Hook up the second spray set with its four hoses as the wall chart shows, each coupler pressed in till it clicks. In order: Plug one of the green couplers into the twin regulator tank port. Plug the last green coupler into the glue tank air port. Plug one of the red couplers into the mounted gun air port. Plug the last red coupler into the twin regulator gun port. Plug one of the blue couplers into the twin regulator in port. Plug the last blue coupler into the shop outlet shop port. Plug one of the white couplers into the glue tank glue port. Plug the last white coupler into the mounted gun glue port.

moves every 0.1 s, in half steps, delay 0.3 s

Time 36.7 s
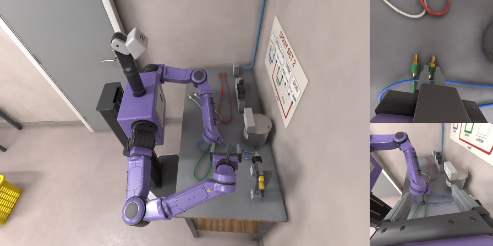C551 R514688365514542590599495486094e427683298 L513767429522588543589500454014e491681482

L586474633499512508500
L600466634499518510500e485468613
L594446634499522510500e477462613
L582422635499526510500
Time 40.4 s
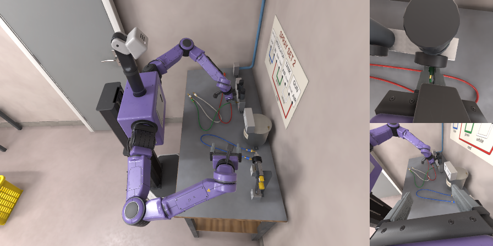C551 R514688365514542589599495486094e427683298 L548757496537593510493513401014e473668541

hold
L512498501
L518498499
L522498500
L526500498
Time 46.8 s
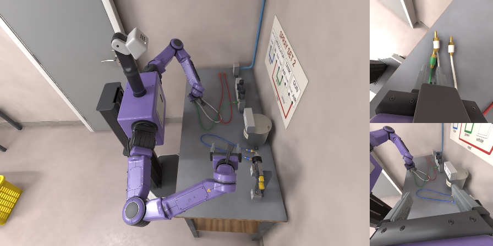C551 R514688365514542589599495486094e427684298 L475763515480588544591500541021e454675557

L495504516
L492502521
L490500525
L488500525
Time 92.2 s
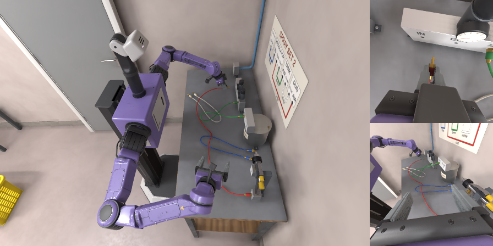C551 R501688348529542586595495470094e404683296 L537754532541591506494509401014e439687561

L534516437
L538516436
L541514444
L537510462
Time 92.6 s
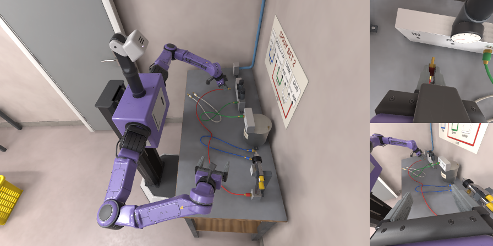C551 R501688348529542586595495470094e404683296 L539755527541591506494509401014e447679560

L534504479
L529500491
L528498495
L524500496
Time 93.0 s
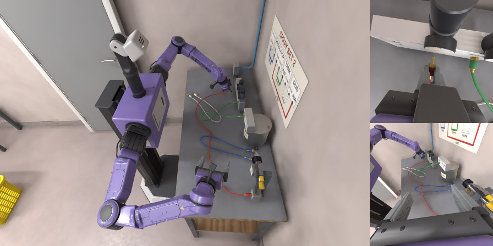C551 R501688347529542586595495470094e404683296 L545757519541591506494509401014e460668555

L522500498
L518500498
hold
hold
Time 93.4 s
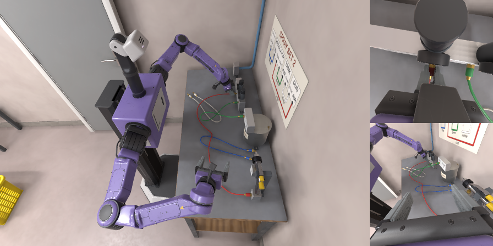C551 R501688348529542586595495470094e404683296 L549757519541591506494509401014e464666552

hold
L510500499
L514500499
L520500498
L524500498
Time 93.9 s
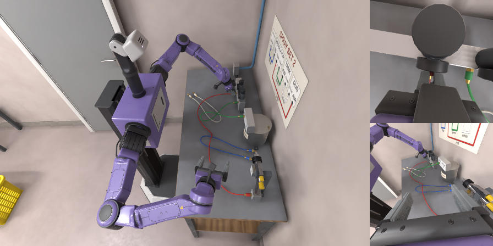C551 R501688348529542586595495470094e404683296 L551757518540591506494509401014e466665552

L526500498
L528500497
hold
hold
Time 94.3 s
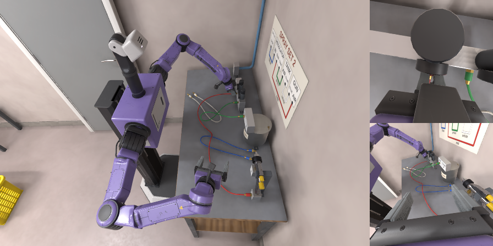C551 R501688348529542586595495470094e404683296 L552757518540592506494509401014e468665550

hold
hold
L508500499
L500500500
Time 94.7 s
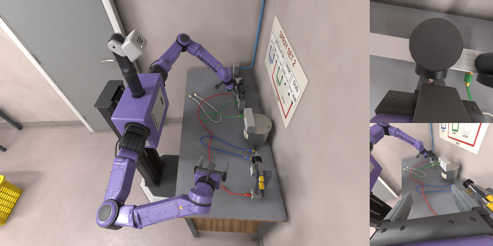C551 R500688348529542586595495470094e404683296 L552757518539592506494509401014e468664550

L494500501
L492500499
L492500499
L492500499
R500500500
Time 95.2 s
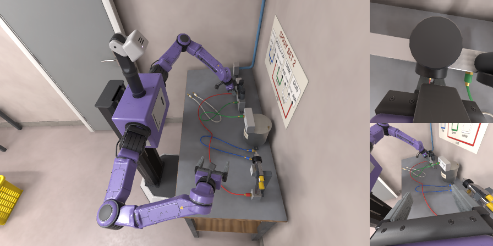C551 R501688348529542586595495470094e403683296 L552757518540591506494509401014e467665551

hold
L490500499
hold
hold
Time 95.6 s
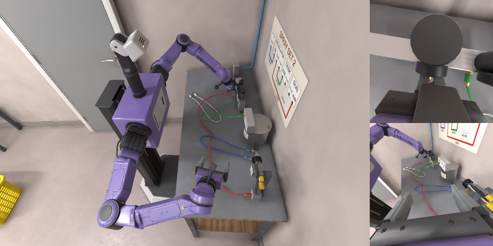C551 R502688348529542586595496470094e404683296 L552757518541591506494509401014e466665551

L492502499500500502520
hold
L496500500
R498500498 L502496500
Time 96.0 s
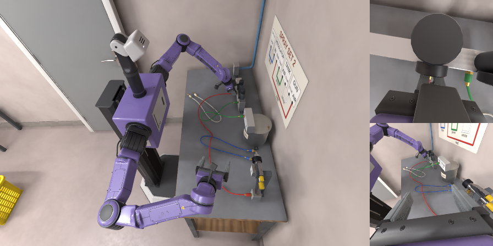C551 R502688348529542586595496470094e404683296 L552757518541591505494509401023e466665552

L496486498
L484466496
R498498500 L467436489
L456410482
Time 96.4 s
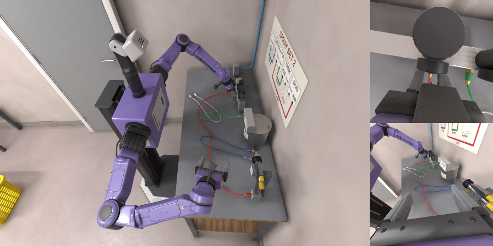C551 R502688348529542586595495470094e404683296 L551757518541591506494509401034e465665552

L456386462498502500500
L463370443498504500500
L471358426
L474354418500504500500
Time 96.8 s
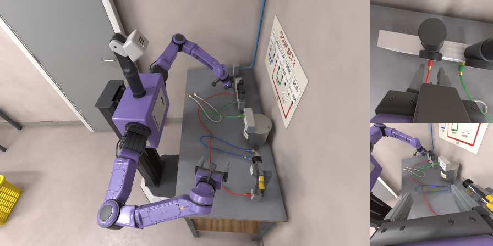C551 R501688348529542586595495470094e404683296 L546745516541591505494509401034e457667556

L475356410500504500500e512434481
L477360404498506500500
L480372389
L484388375498506502500
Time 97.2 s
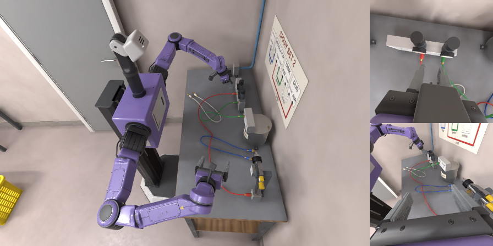C551 R501688348529542586595496470094e404683296 L541722504542591503492508401034e455661556

L490412356498508500500e550390417
L495436340496508500500e559400402
L500464329496510500500e568416389
L504482325494510501500e571428379
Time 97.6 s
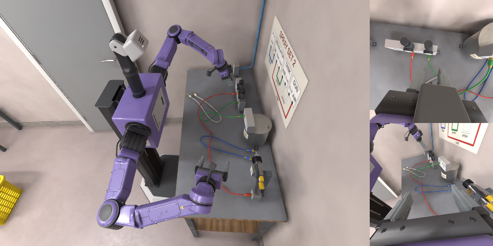C551 R501688348529542586595495470094e404683296 L539704486542591502489507401034e460645547

L505496323494510501500e570444371
L507500323494510501500e568458367
L507506321494510499500e563474363
L509516322494510499500e559488362
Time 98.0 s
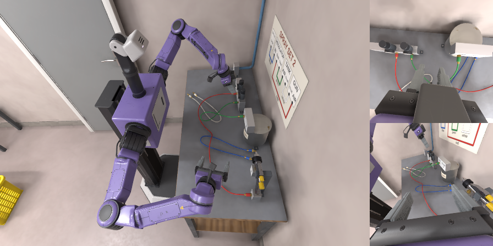C551 R501688348529542586595495470094e404683296 L539699463542591499485506401034e468635534

L512538328494510499500e559506362
L515560338494510501500e558524364
L519590356e556544372
L522612373496506500500e553560380
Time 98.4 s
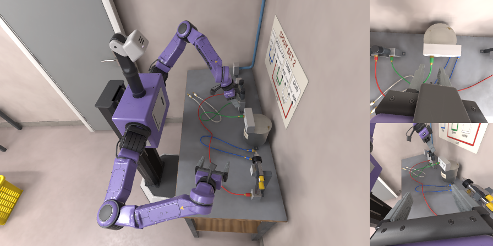C551 R501688348529542586595495470094e404683296 L541701432541591495479504402034e481629507

L524632391496506498500e550574391
L525644405496506498500e545584399
L524650415496506498500e539596406
L527652419e531606407
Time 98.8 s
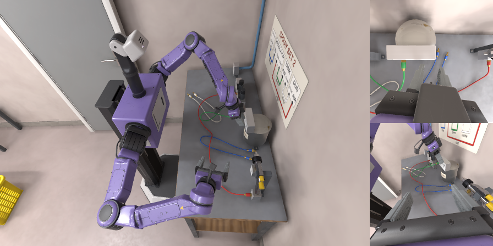C551 R501688347529542586595495470094e404683296 L544716411541591492476503403034e490637487

L500506498500500502500
L500504498500500502500
hold
hold
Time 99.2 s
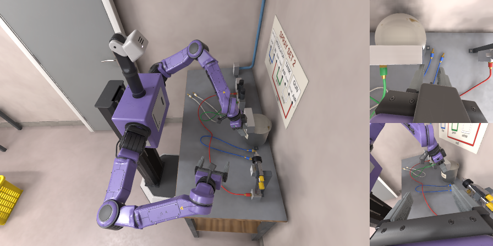C551 R501688348529542586595495470094e404683296 L545723407541591492475502403034e492641482

L500500498
L494500499
L479498494
L466502483
L462514463
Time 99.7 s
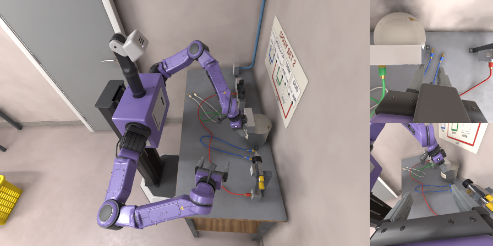C551 R501688347529542586595495470094e404683296 L545723406540591492475502403034e492641482

L467532445498502498500
L479550430e506534437
L493564428
L506574437498502500500
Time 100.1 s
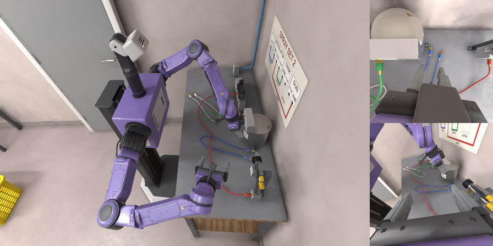C551 R501688348529542586595495470094e404683296 L541724403540591492475502403034e491640478

L518578454498504498500
L528580473
L535580491e516564480
L540580500498502498500
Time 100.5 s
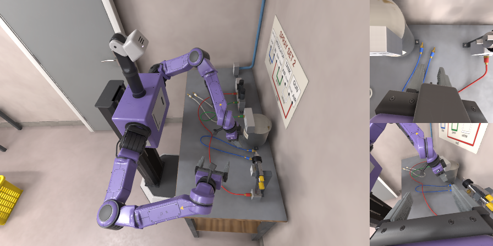C551 R501688347529542586595495470094e404683296 L539733393541591491475502403034e492646470

L539576504
L533564505498502500500
L524548504
L514528503
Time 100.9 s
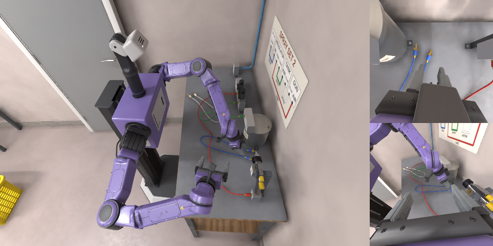C551 R501688347529542586595495470094e404683296 L544745390541591490473501404034e494656465

hold
L504504502498500498500
hold
hold
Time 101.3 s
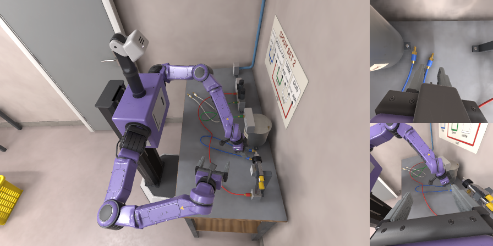C551 R501688348529542586595495470094e404683296 L548754391541591489472501404034e495663463

hold
L504508500500506500492
L510518499500514500500
L516534498500522498500
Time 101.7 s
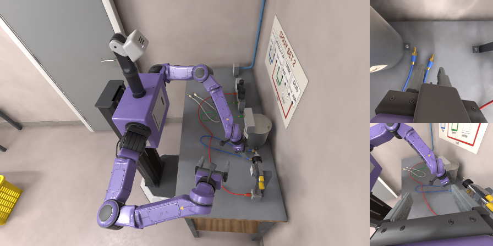C551 R501688348529542586595495470094e404683296 L549755391541590488472500404034e495663463

L520544500500528498500
L520548500500524498500e511550509
L512546501500516500500
L506542499
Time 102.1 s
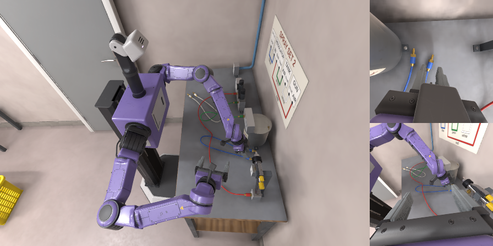C551 R501688348529542586595495470094e404683296 L551758391541590485465500406026e496667464

L502536500
L500524500500502498500
hold
hold
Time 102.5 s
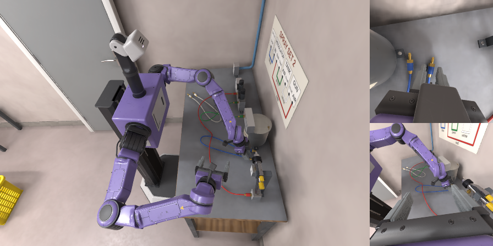C551 R501688348529542586595495470094e404683296 L553764391539590482457500410026e497673465

hold
hold
L500500500500500500474
hold
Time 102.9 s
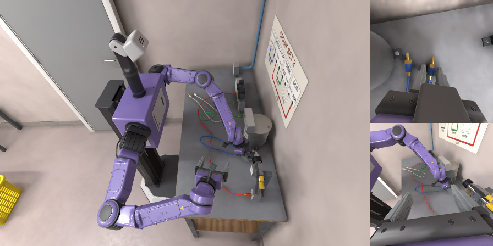C551 R501688347529542586595495470094e404683296 L553768390540590481456500410026e497674464

hold
hold
hold
hold
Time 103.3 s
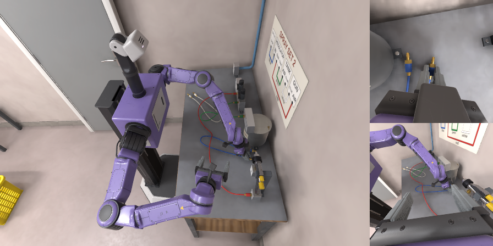C551 R501688348529542586595495470094e404683296 L553768390540590481456501410014e497674464

L483492494
L463482487
L435468476
L417454470e489442489
L404438467
L405422471
L424396483500498502500
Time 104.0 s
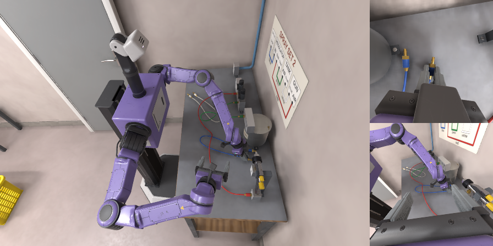C551 R501688348529542586595496470094e404683296 L547765388540590481456500410014e496668463

L450374501500496502500e480406526
L488354521e487412551
L518342539502494502500e490422569
L541338550e491430575
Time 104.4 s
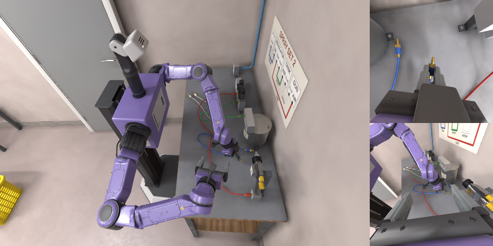C551 R501688347529542586595496470094e404683296 L533752384540590481456500410014e493654463

L551336555502494500500e489440575
L556336557502494500500e486446570
L558336557e484454562
L558334557502494502500e481460554
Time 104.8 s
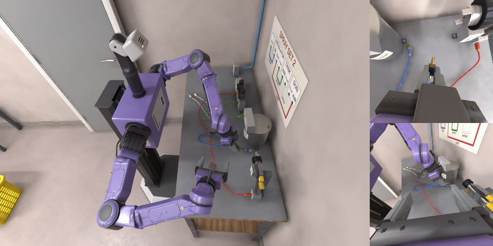C551 R501688348529542586595495470094e404683296 L535727389540590482459501409014e491642474

L554338563502494502500e480464548
L546344578502494502500e477464556
L531358597502492500500e473460571
L506386626502490500500e465460598
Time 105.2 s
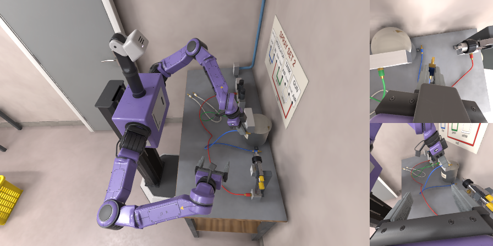C551 R501688348529542586595495470094e403683296 L543705397541590484461501408014e489637482

L482418648502490500500e455464621
L459456665504490502500e447476640
L446484670504490502500e440490648
L436502671504490504500e434504649
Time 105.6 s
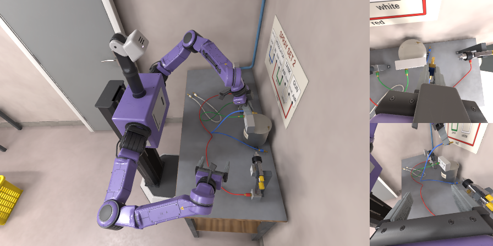C551 R501688347529542586595496470094e404683296 L548682411542590486465502406014e485631492

L432510671504488504500e427518647
L430512671504488504500e421534644
L430512669504488504500e417554640
L429514667504490504500e423586638
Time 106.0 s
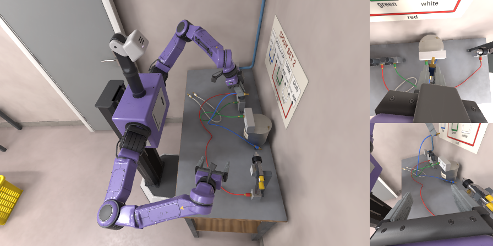C551 R501688348529542586595495470094e404683296 L540677440543590490471503404014e473628521

L429514667504490504500e430620633
L430514669504490504500e433648621
L432514669506488503500e431662603
L432514671506488503500
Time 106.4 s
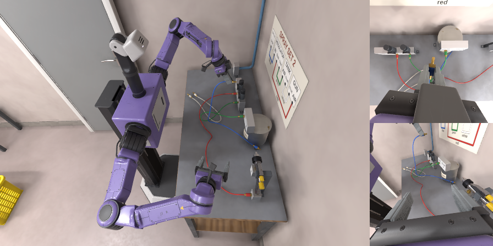C551 R501688348529542586595495470094e404683296 L529679467543590494476504403014e460640544

L432514671506488503500
L432516671506488503500e411658540
L438524669504490504500e410650521
L453546667504490504500e404636505
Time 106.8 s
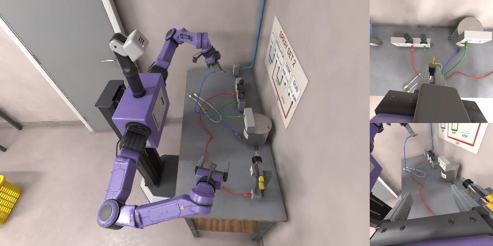C551 R501688348529542586595496470094e404683296 L518681493542591497482506402014e448666559

L473572661506488503500
L501602639
L529624614504492504500e439600476
L553642589504494502500
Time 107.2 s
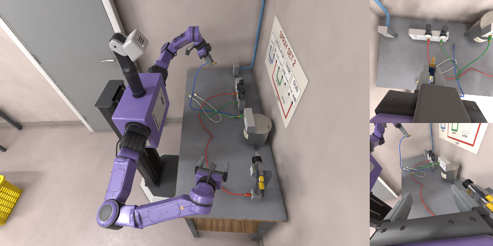C551 R501688348529542586595495470094e403683296 L509685519542591500486507401014e434690561

L567650572
L574656561502496500500e484556475
L576656555502498500500
L577658555502498500500e497516492
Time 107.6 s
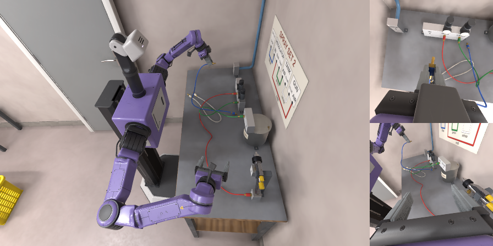C551 R501688348529542586595495470094e404683296 L513704537541591504491508401014e427704557

L576656555504498500500e508506497
L573648553e517484508
L565636550504498498500e523476512
L552610541
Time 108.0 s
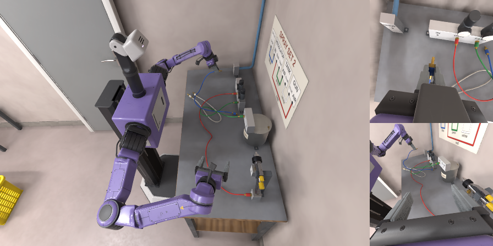C551 R501688348529542586595495470094e403683296 L524725545540592505492508401014e426709555

L539584532e525472512
L524552522
hold
hold
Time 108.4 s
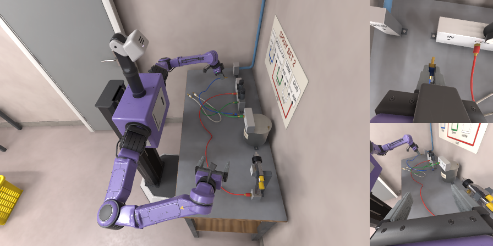C551 R501688348529542586595495470094e404683296 L536749553540591507494510401014e431704557

hold
hold
hold
hold
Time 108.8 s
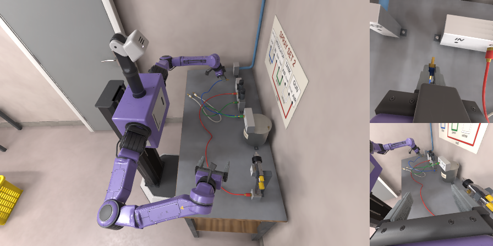C551 R501688348529542586595495470094e404683296 L538753555541591507494510401014e432703558

hold
hold
hold
L507504485e513476507
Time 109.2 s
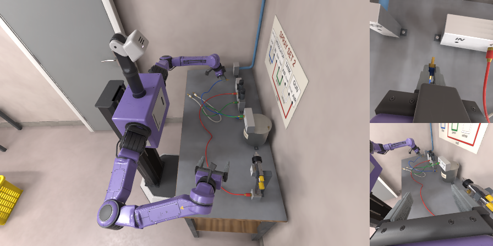C551 R501688348529542586595495470094e404683296 L538754555541591507494510401014e432703558

L515508470500500502500e525454514
L527514449e546424518
L534516435e568390518
L540516434e589360508
L539516444e605340488
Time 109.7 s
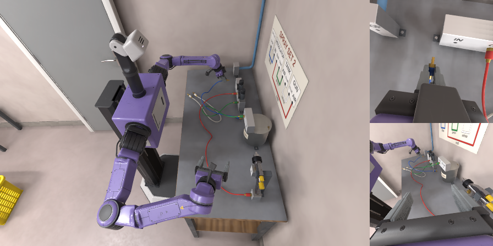C551 R501688348529542586595495470094e404683296 L539754552540591507494511401014e435697560

L537510462
L533504483
L529500493
L528500497500500500500
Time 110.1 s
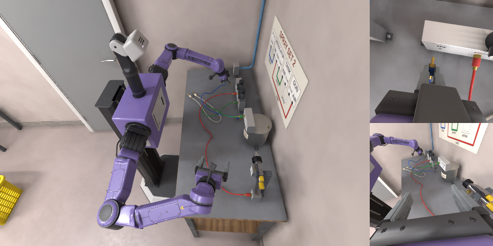C551 R501688348529542586595495470094e403683296 L545757542540591507494511401014e450674559

L526500498
L524498498
L518500498
hold
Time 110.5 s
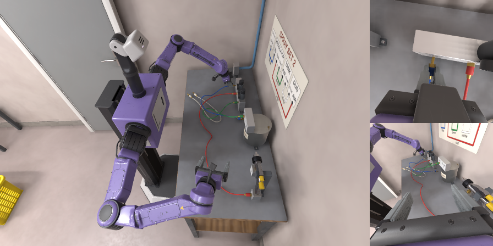C551 R501688348529542586595495470094e404683296 L549757541540592507494510401014e456667557

hold
hold
L510500499
L516500500
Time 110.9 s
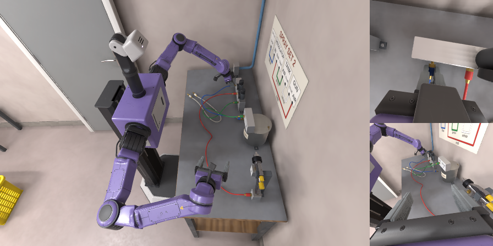C551 R501688348529542586595495470094e404683296 L552757541539592508494511401014e460665554

L522500500
L524502498
L526502500
L528502499
